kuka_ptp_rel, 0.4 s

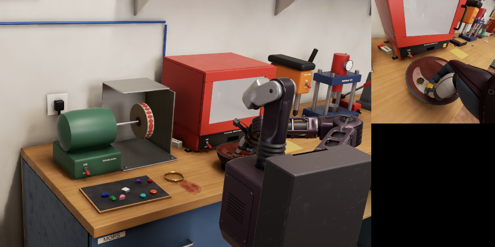R joints 119 67 -120 122 52 -71 125, 522 -276 89, 39 30 -87, 60 -80 0, 6, tips 13 25 105, 13 51 106, 6 37 56, -9 35 50, -18 34 45. Torso joints 584. Base. Camera -725 710 733, 81 -49 -33, -49 -87 8

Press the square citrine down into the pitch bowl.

PTP_REL {A1 3.28, A2 -6.29, A3 -1.47, A4 -3.19, A5 5.97, A6 -7.30, A7 -4.23}
GRIP(10.6)
SET_thumb({thumb_x -0.1, thumb_y -0.5, thumb_z 0.3})
SET_index({index_x 0.1, index_y 3.5, index_z 0.0})
SET_middle({middle_x 0.0, middle_y -0.3, middle_z 3.7})
SET_ring({ring_x 0.2, ring_y -0.2, ring_z 2.2})
SET_little({little_x -0.5, little_y 0.0, little_z 1.8})
SET_torso({t1 1.6})
